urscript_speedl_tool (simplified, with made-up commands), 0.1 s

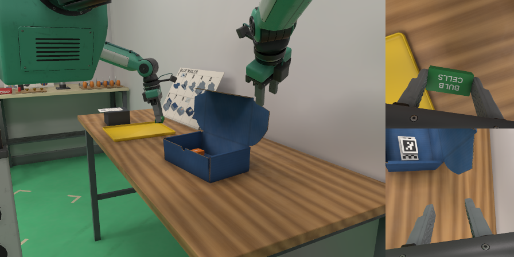R 186 122 825, 12 79 59, 70 -49 51, 44. L -138 290 1331, 20 98 0, -4 1 -100, 61. Base. Camera 392, 0 25 97, 100 0 0

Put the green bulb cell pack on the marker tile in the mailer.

right: speedl(in_tool([-0.003, -0.001, -0.002, 0.00, 0.00, 0.00]), a=5)
right: rq_move(154)
left: speedl(in_tool([0.054, 0.209, -0.018, 0.15, -0.01, -0.68]), a=5)
left: rq_move(137)
set_base([0.000, 0.000, 0.00])
